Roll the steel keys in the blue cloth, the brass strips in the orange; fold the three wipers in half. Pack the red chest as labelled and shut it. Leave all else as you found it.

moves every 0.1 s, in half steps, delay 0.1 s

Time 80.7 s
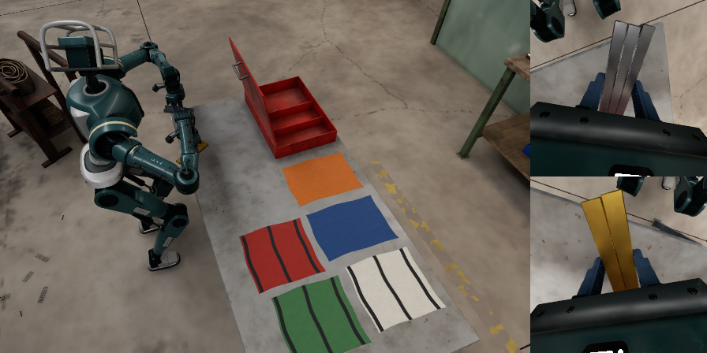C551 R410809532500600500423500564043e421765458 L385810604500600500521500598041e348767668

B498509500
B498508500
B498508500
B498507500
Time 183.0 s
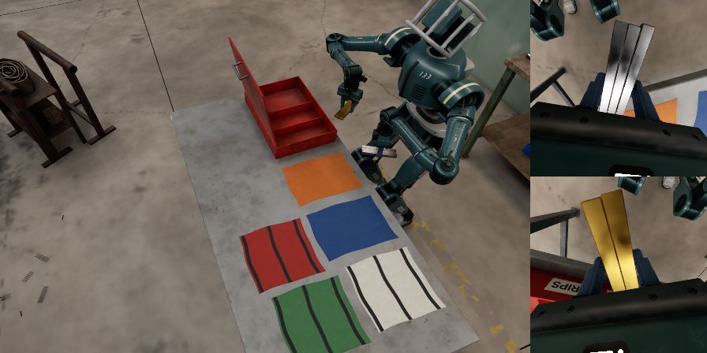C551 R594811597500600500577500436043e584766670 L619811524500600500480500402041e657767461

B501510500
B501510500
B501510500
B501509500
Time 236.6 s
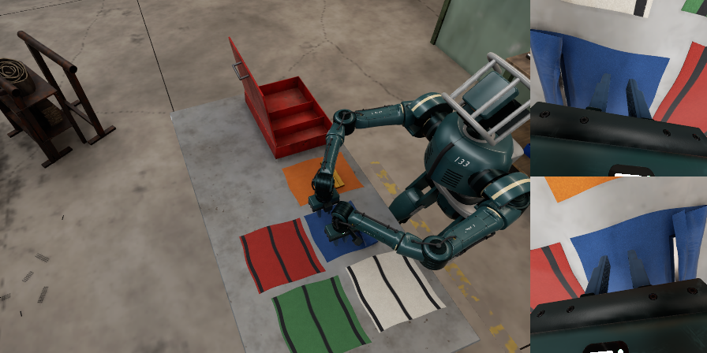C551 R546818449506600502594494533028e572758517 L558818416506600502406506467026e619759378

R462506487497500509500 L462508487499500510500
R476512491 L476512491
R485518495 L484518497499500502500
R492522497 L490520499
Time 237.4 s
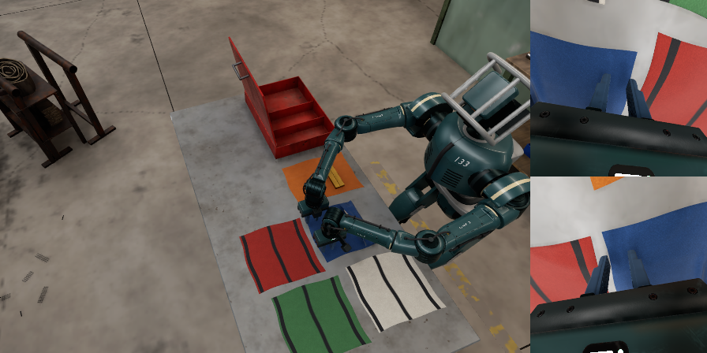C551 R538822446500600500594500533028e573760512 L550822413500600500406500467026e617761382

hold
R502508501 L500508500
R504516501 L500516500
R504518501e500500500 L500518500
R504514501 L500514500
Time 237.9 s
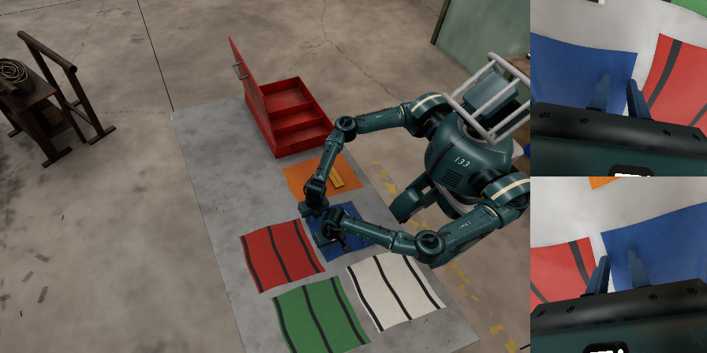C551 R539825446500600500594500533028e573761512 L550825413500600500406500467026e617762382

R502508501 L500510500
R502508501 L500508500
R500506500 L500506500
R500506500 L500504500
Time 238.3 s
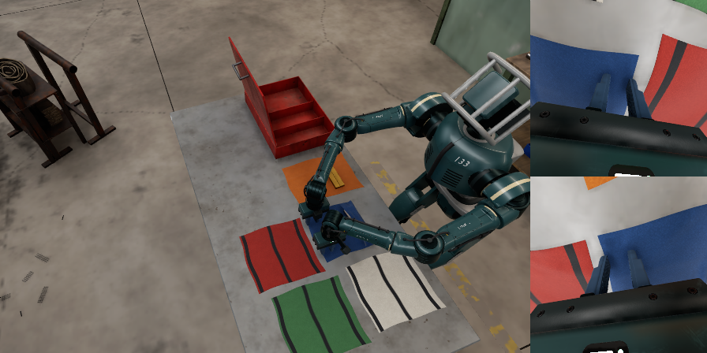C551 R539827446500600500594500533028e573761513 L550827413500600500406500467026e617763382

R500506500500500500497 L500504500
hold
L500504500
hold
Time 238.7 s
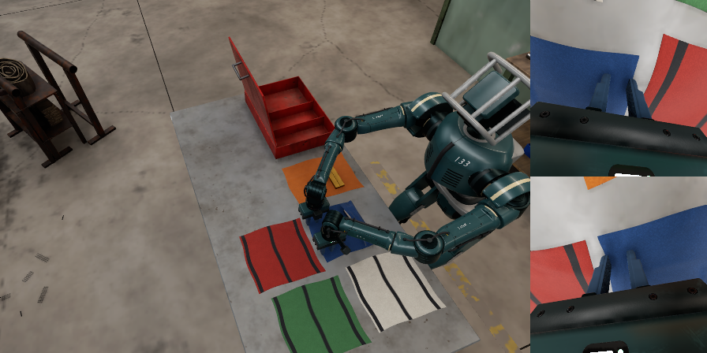C551 R539827446500600500594500533025e573761513 L550827413500600500406500467026e617763383

hold
hold
R500506500500500500503
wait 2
R502506501503500499493 L502504501500500500497
R504506501 L502504501500500500490
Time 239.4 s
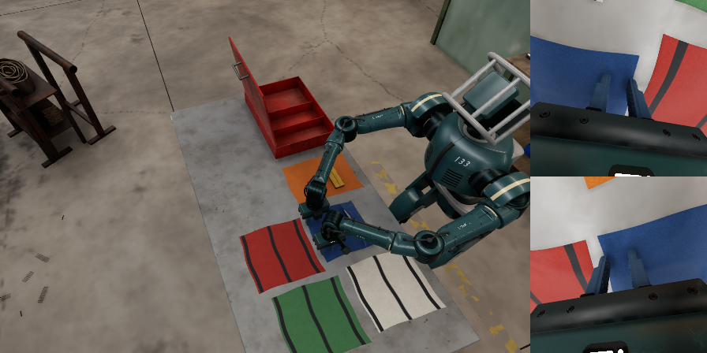C551 R539827446500600500594500533028e573761512 L550827413500600500406499467024e617763382

R506506502 L502504501501500498494
R503506503500500500491 L504504501501500498492
R503506503 L504504501500500500500
R503506503501500498497 L504504501500500500493
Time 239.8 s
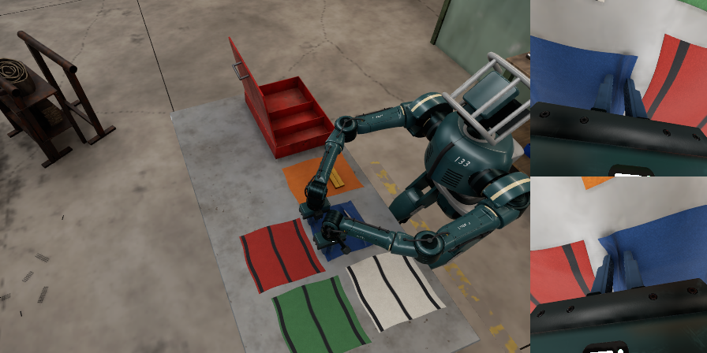C551 R540827446499600500594501533013e573761513 L550827414500600500406500467008e618763382

R504506501 L504504499500500500504
R504506501500500500497
R506506502 L502504501500500500497
R505506504501500498497 L504504501501500498494
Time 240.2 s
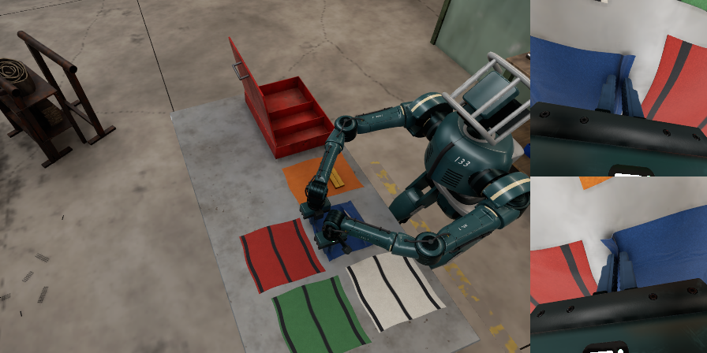C551 R540827446499600500594501533005e573761514 L551827414499600500406499467008e618763381

hold
R503506503 L504502501500500500495
R505506504
L504502501
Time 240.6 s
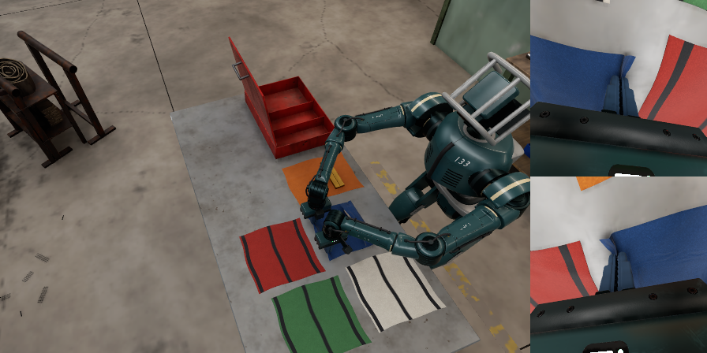C551 R541827447500600500594500533002e573761514 L552827414500600500406500467002e618763381

hold
hold
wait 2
R503502503 L500498500
R503498503 L502494501
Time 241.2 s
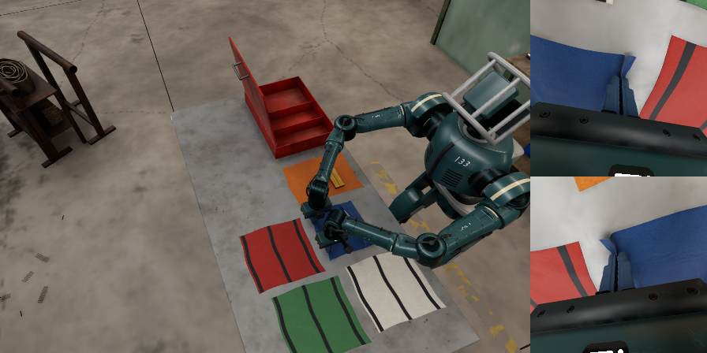C551 R541827447500600500594500533002e573761515 L552827414500600500406500467002e618763380

R504492501 L504488501
R504484501 L506484500
R506482502 L506482500e501484492
R506480502 L508480503
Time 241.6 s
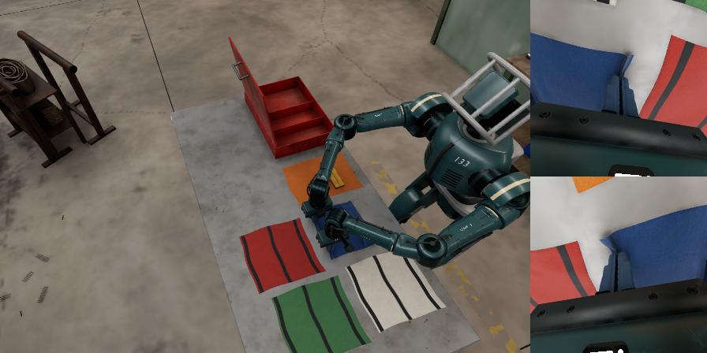C551 R542824447500600500594500533002e573760516 L553824414500600500406500467002e619761379

R508476503 L511476504
R509474503 L513474505
R513470505 L515470505
R515468505 L515468505
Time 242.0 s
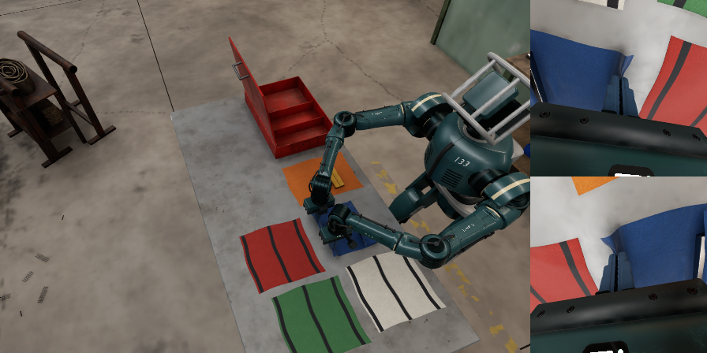C551 R544819448500600500594500533002e572757518 L555819415499600500406499467002e620758376

R509478503 L511480504
L504494501
R500502500
hold
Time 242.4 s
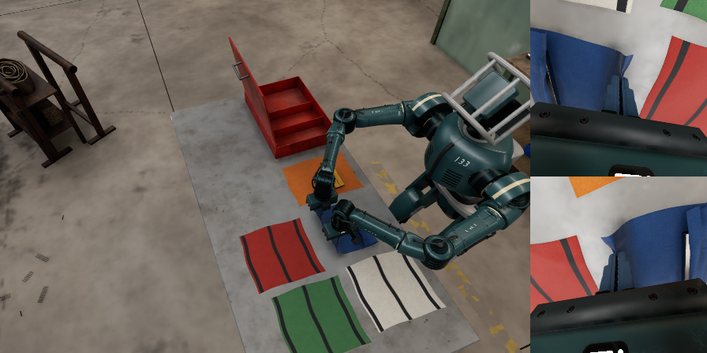C551 R546815448500600500594500533002e572756519 L557815416500600500406500467002e620757375

R502498501 L502496501
R508480503 L508476503
R517458506 L517454506
R526450509e499470521 L526448509
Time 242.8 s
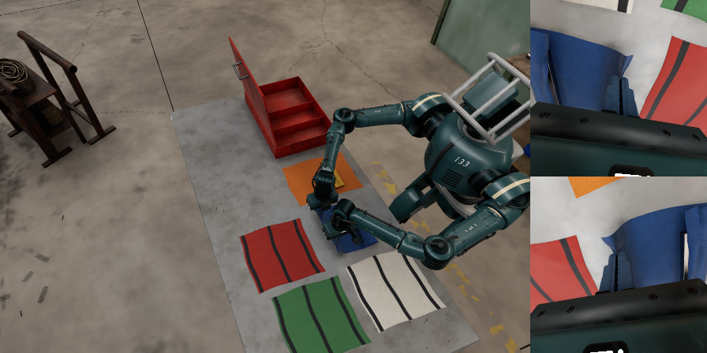C551 R547812449500600500594500533002e572754521 L558811416500600500406500467002e621755374

R530452511 L532450511
R538454513 L540450514
R545454516 L549452517
R553458519 L555456518
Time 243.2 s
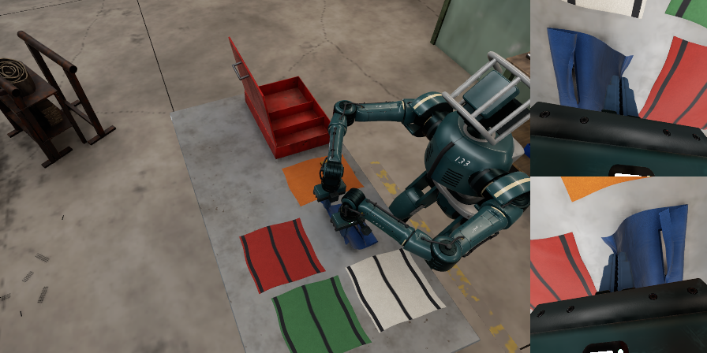C551 R556800452500600500594500533002e572749526 L568799420499600500406499467002e623750369

R559466519 L562464522e515478482
R565478521 L566476524
R564486523e503490527 L568488522
R566492524e504488525 L570494525501500498500
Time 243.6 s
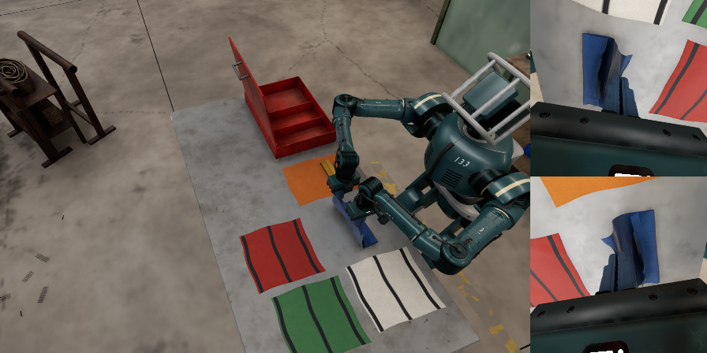C551 R568795456500600500594500533002e573746532 L580793424499600500406499467002e627746365

R568498522 L570498525
R566508524 L570506525
R564516523 L568516524501500498500
R560530522 L564530523
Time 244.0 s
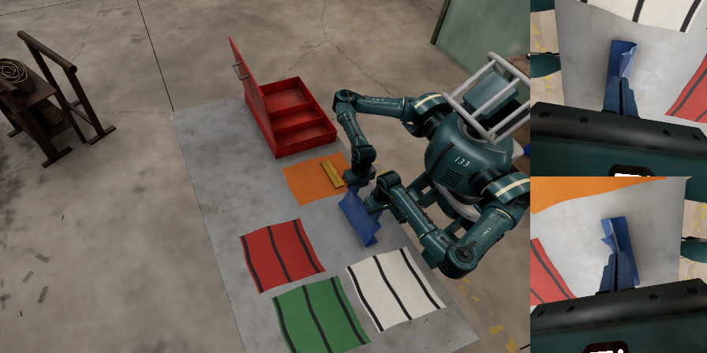C551 R583796461500600500594500533002e573747536 L596794429499600500406499467002e629748362

R557538518 L558538521
R549540517 L551542518
R541542515 L543544515
R534546512 L538548513
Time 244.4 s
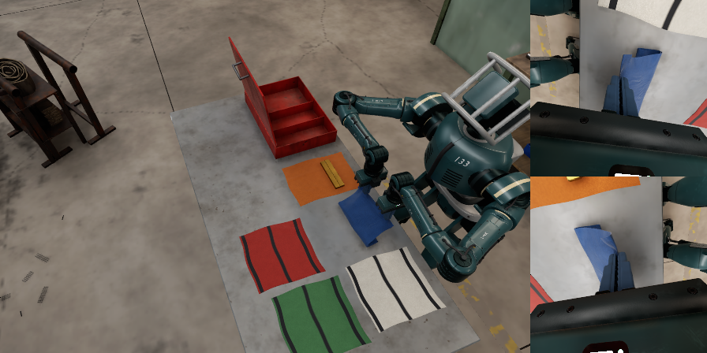C551 R595805466500600500594500533002e574752538 L609804434500600500406500467002e629753362

R528546510 L531548509
R517528506 L517530506
L506510502
hold
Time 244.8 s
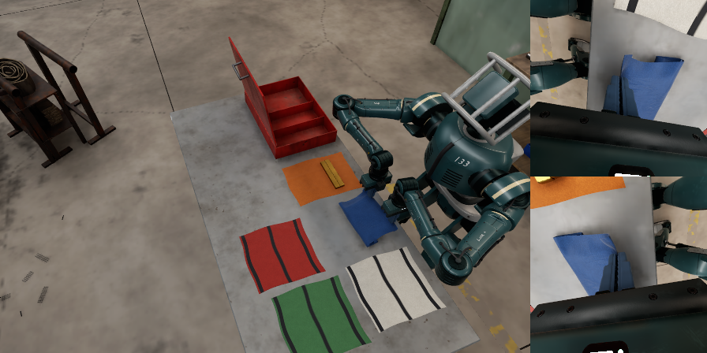C551 R599811467500600500594500533002e574755538 L613810436500600500406500467002e629757363

R500500500
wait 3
R508516503e499504502 L508518503e499504502
R515530505e500510500 L515534505e499510502
R515534505 L517538506e501520503
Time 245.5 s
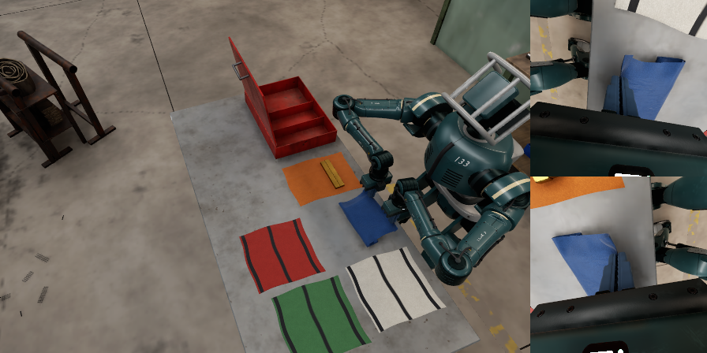C551 R601815468500600500594500533002e574756538 L615814436500600500406500467002e629758363

R513532505 L513534505
R511530504 L511530504
R509528503 L509528503
R506524502 L508526503
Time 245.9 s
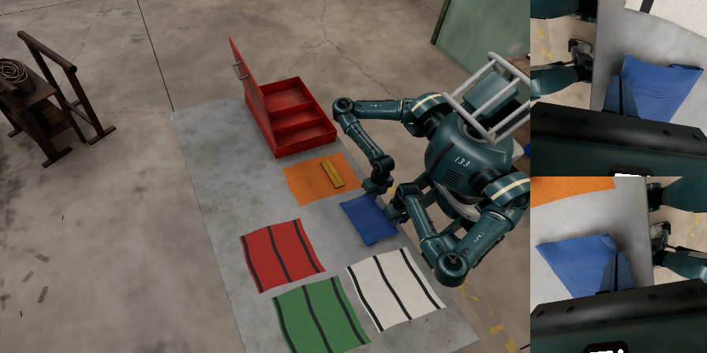C551 R603821469500600501594500533002e574760538 L617820437500600500406500467002e629762363

R504522501 L506522502
R504512501 L504512501
hold
R500500500
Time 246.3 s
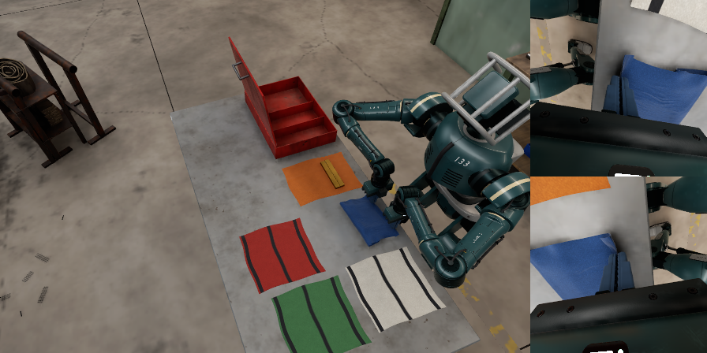C551 R604824469500600500594500533002e575762538 L618824437500600500406500467002e629764364

hold
R500500500500500500510 L501500498500500500510
R500500500500500500509
L500500500
hold
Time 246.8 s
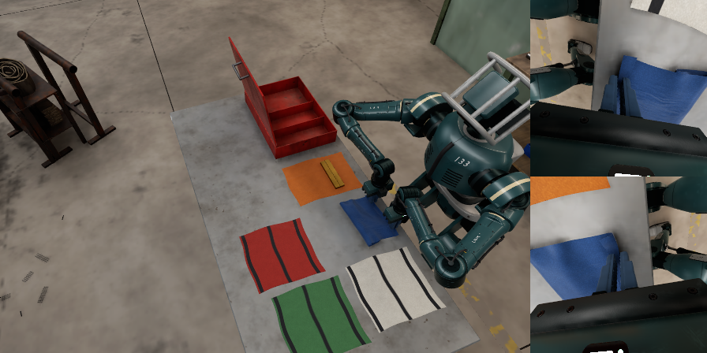C551 R604824469500600500594500533011e575762538 L618824437500600500406500467012e630764363

R500500500500500500511 L500500500500500500510
hold
L500500500
hold
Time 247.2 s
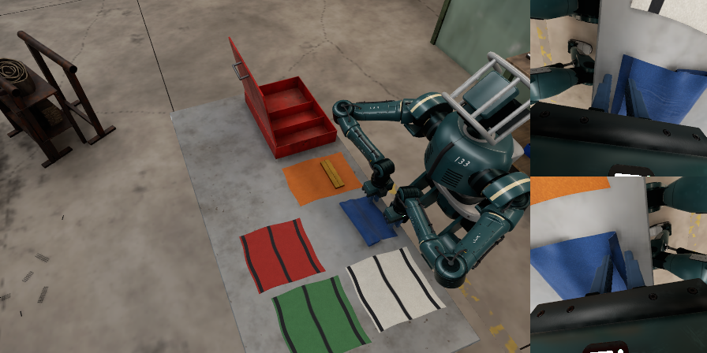C551 R604824469500600500594500533022e575762538 L618824437500600500406500467022e630764363

R500498500500500500504 L500498500500500500504
R500492500 L500492500
R500482500500500500504 L500482500500500500504
R500470500 L498470499
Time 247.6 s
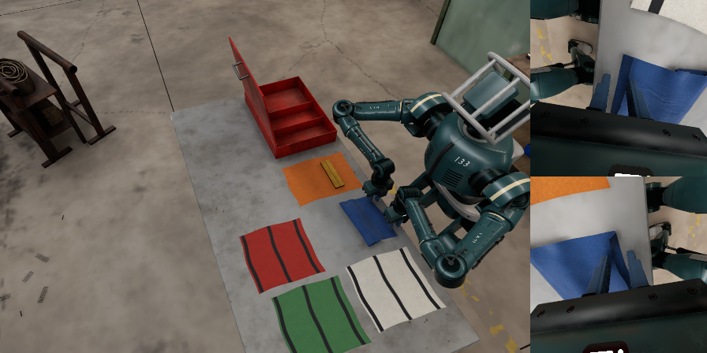C551 R604822469500600500594500533030e574761538 L618822437500600500406500467030e629763363

R500464500 L500464500
R500476500 L500476500
hold
hold
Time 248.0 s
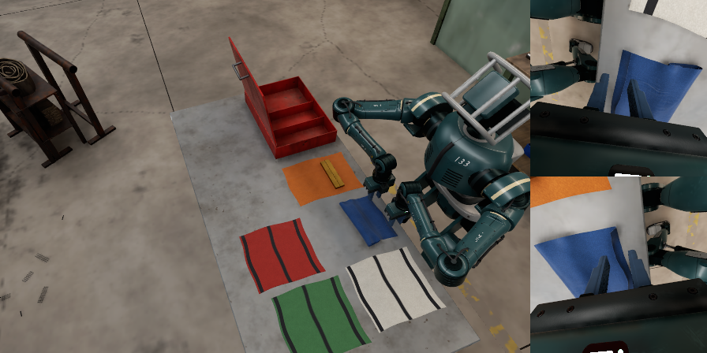C551 R604817469500600500594500533030e574758538 L618817437500600500406500467030e629760363

L500500500
R497498503 L496500501500500500511
R487490525 L470498506
R479482548 L441496511500500500520
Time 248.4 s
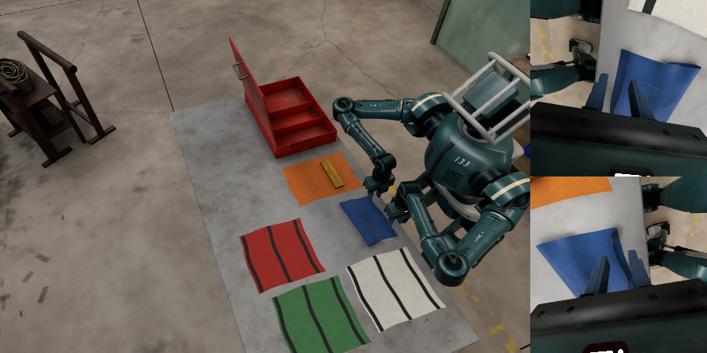C551 R603817471500600501594500533030e575758541 L615817438500600500406500467041e628760364

R475480559 L430496513
R473478558 L428496512500500500514
R473478558500500500500 L428496511
R473480558 L430496511500500500513
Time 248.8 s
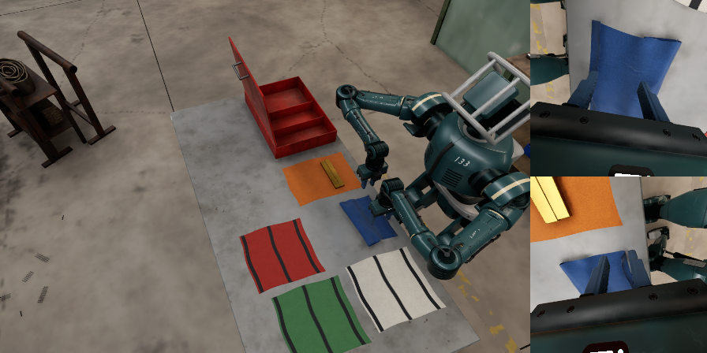C551 R597812484500600500594500533030e581754558 L599816440500600500406500467063e624759370

R473480558 L430496513
R474480554 L432494512e478486532
R486488533e525486537 L459496507e486488521
R496496511
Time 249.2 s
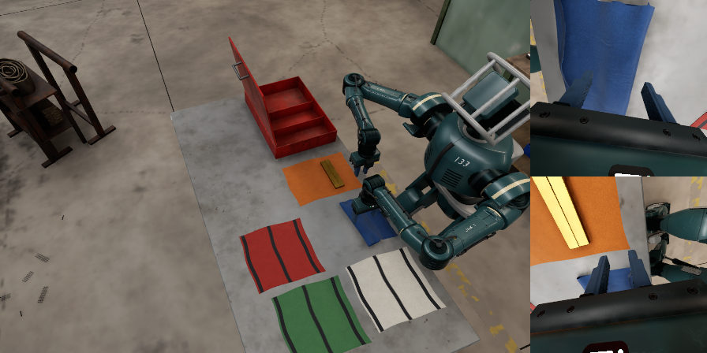C551 R592808495500600500594500533030e589751570 L586815443501600500406501467074e620758376

hold
L500502500
L499502502499498502496
L501510504499496502500
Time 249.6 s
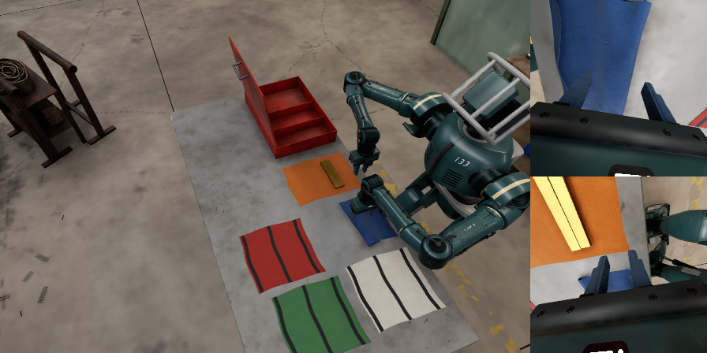C551 R592808495500600500594500533030e589751570 L586815443500600500406500466070e620758376

L499520508500496500496
L499524508500494500500
L500522506500494500500
L499520502500496500500
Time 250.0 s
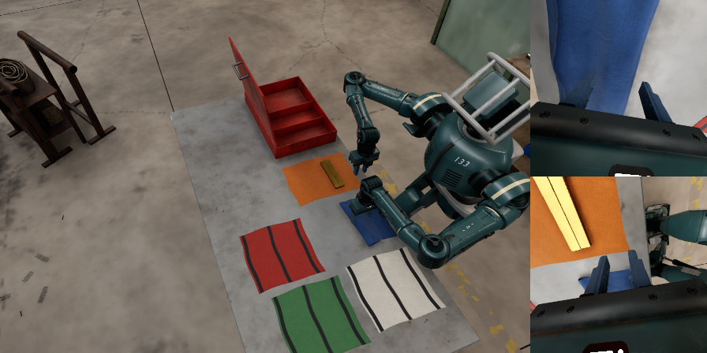C551 R592808495500600500594500533030e589751570 L586820444500600500407500463066e619760378

L500518500
L500518500
L500518500
L500518500
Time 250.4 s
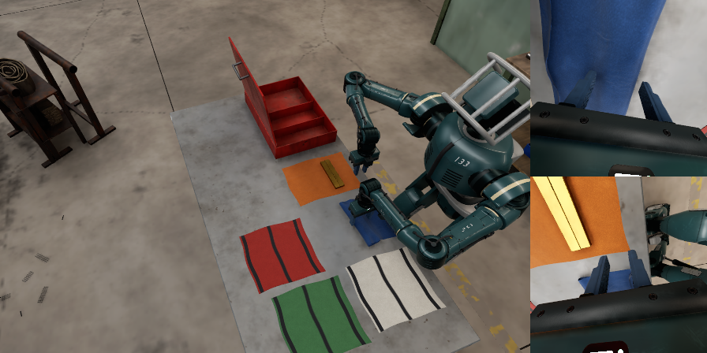C551 R592808495500600500594500533030e589751570 L586824444500600500407500462066e619763378

L500516500
L500510500
hold
hold
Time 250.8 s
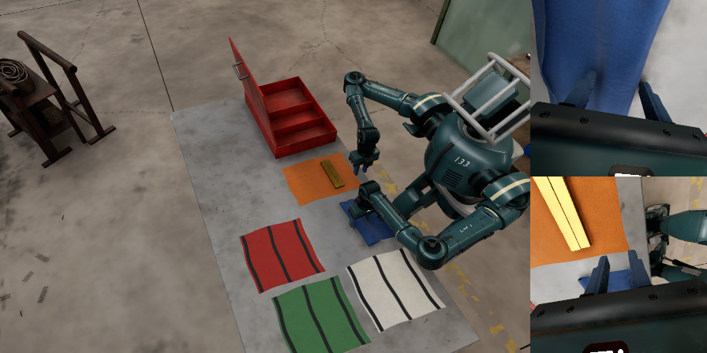C551 R592808495500600500594500533030e589751570 L586826444500600500407500462066e620764378

hold
L500500500500500500493
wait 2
L500500500500500500493
hold
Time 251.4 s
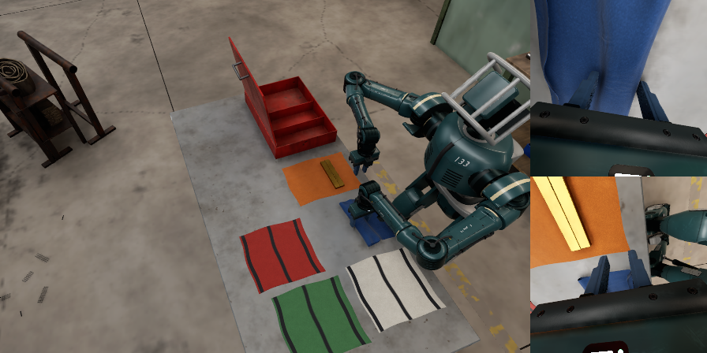C551 R592808495500600500594500533030e589751570 L586826444500600500407500462052e620764378

L500500500500500500493
hold
L502500501500500500493
hold
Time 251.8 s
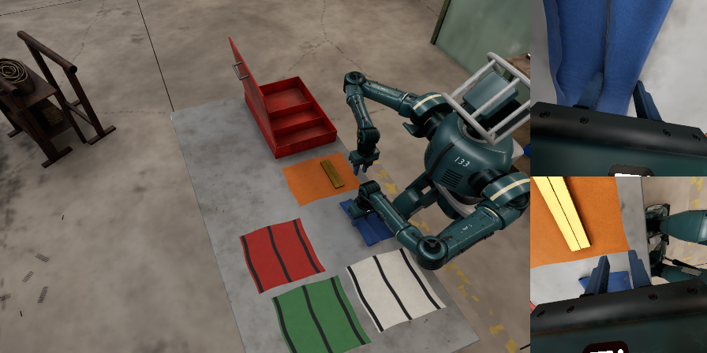C551 R592808495500600500594500533030e589751570 L586826444500600500407500462044e620764378

hold
L500500500
L500500500500500500493
L500500500500500500504
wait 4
L500498500
L500496500
L500492500
L498486499
L496480501
L496478501
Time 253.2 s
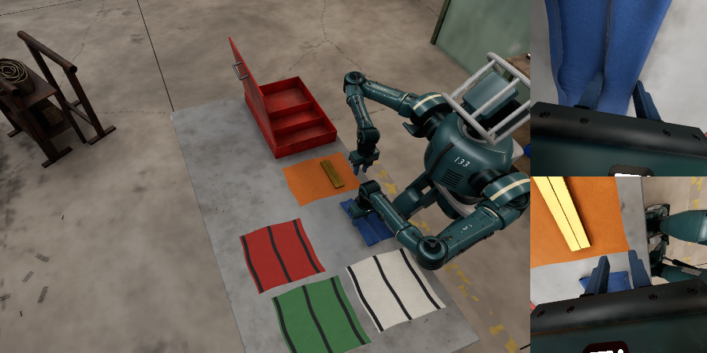C551 R592808495500600500594500533030e589751570 L586824444500600500407500462044e619763378

L496468499
L492460497
L487454495
L483452494
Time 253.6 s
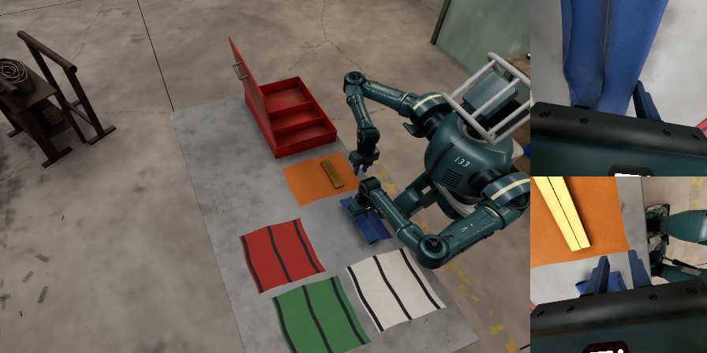C551 R592808495500600500594500533030e589751570 L585818444500600500407500462044e619759378

L481450493
L479452493
L479456493500502500500
L477460492500504500500
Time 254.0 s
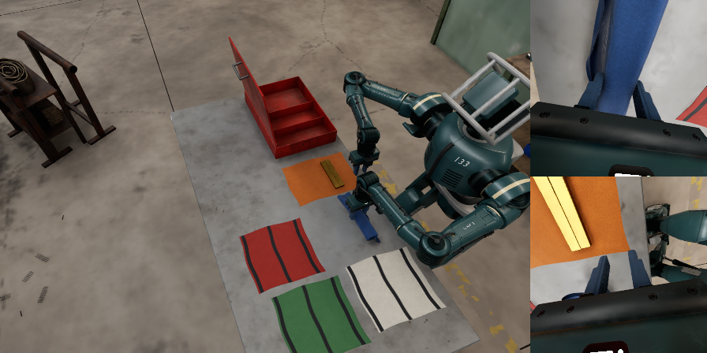C551 R592808495500600500594500533030e589751570 L580809442500600500407500462044e618755378

L476464491500504500500
L473466492500504500500e495474507
L472468490500504500500
L472470490499504502500
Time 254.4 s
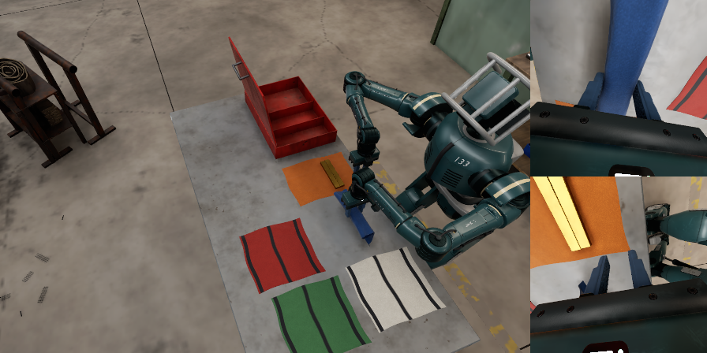C551 R592808495500600500594500533030e589751570 L575802440500600500406500465044e617750380

L483480494
hold
L500496500
hold
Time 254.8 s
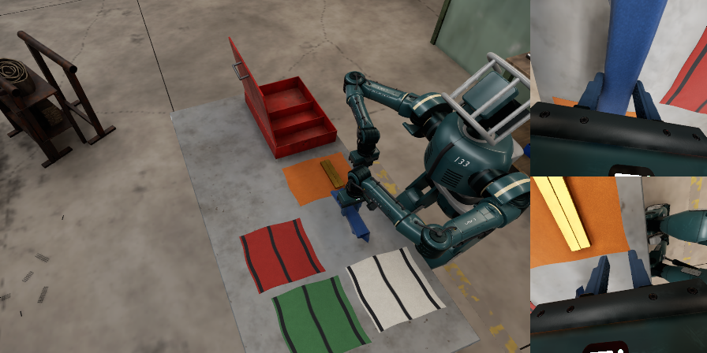C551 R592808495500600500594500533030e589751570 L572799439500600500406500467044e617749380

hold
hold
hold
hold
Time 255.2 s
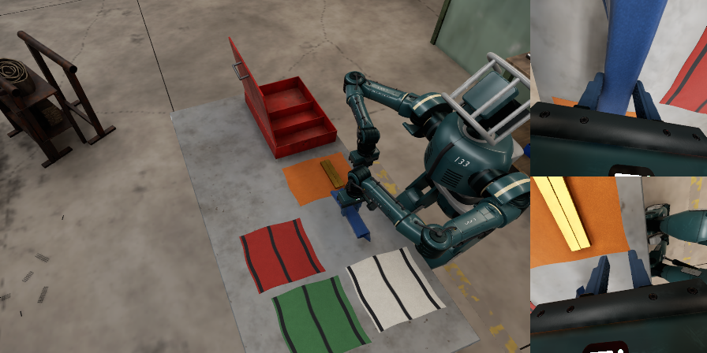C551 R592808495500600500594500533030e589751570 L572799439500600500406500467044e617749380

hold
hold
hold
hold
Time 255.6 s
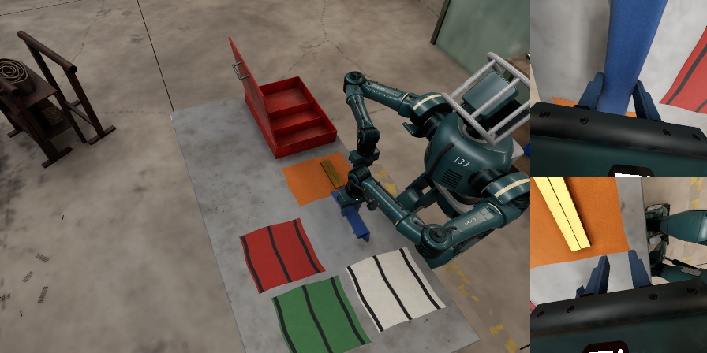C551 R592808495500600500594500533030e589751570 L572799439500600500406500467044e617749380

hold
hold
hold
hold
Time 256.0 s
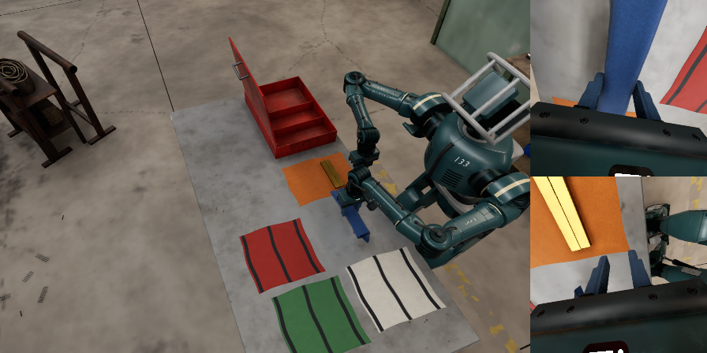C551 R592808495500600500594500533030e589751570 L572799439500600500406500467044e617749380

hold
hold
hold
L506506502
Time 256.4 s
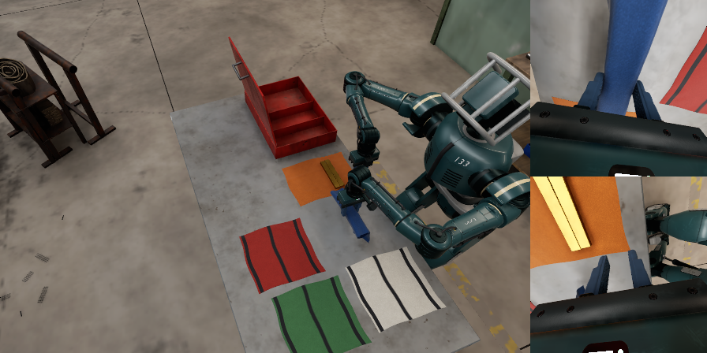C551 R592808495500600500594500533030e589751570 L572799439500600500406500467044e617749380

L509516503
L513518505
L515514505
L519510507
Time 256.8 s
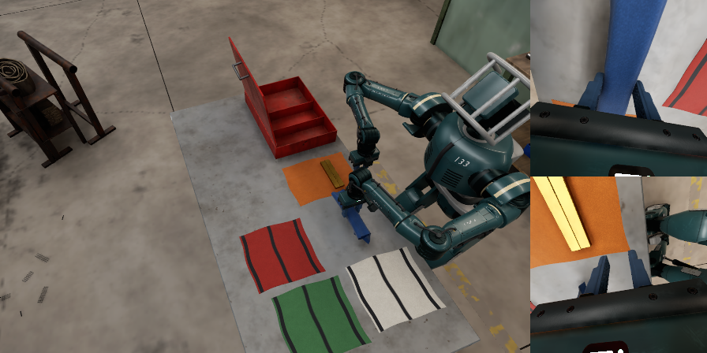C551 R592808495500600500594500533030e589751570 L574803440500600500406499467044e617752379

L521508507
L523504508
L524504509
L524504509
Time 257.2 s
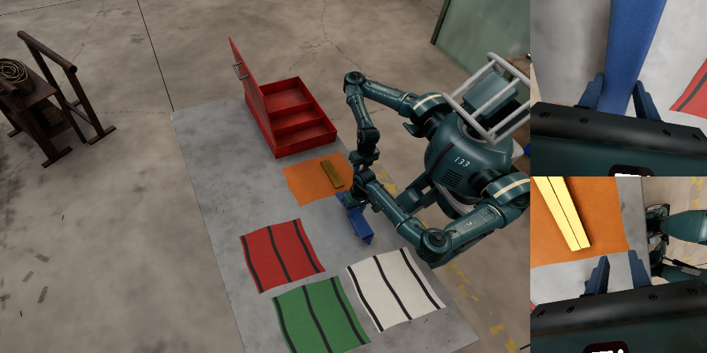C551 R592808495500600500594500533030e589751570 L579806442499600500406499466044e618753378

L524504509
L526506509501500498500
L526510509
L525512507
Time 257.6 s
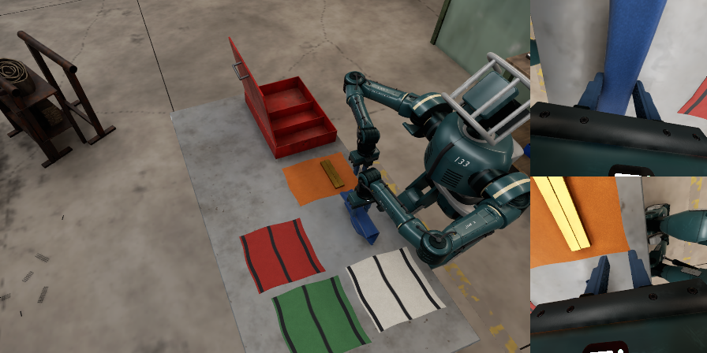C551 R592808495500600500594500533030e589751570 L584808444500600500406500467044e619755377

L525512507
L526514509
L524516509
L515508505
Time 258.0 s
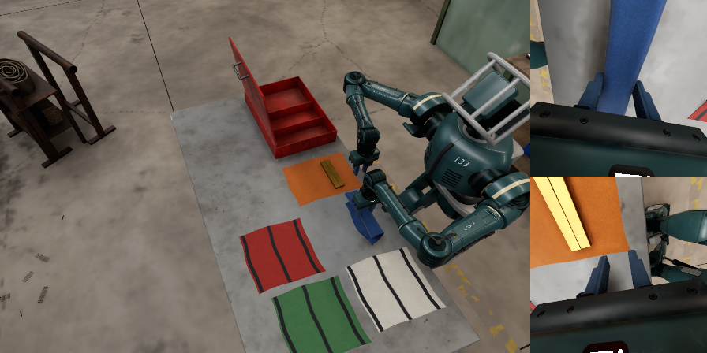C551 R592808495500600500594500533030e589751570 L589812445500600500406500467044e619757377

hold
hold
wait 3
L508504503
L515512505e499500502
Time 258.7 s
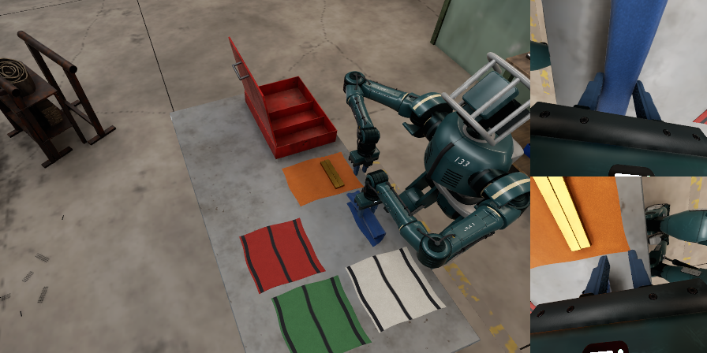C551 R592808495500600500594500533030e589751570 L591813446500600500406500466044e619758377

L519516507
L517512506
L517514506
L513514505
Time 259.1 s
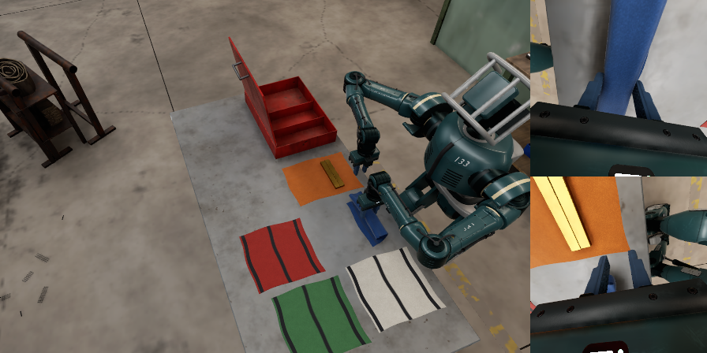C551 R592808495500600500594500533030e589751570 L594817447500600500406500467044e619760377

L513512505
L513512505
L513512505
L511512504
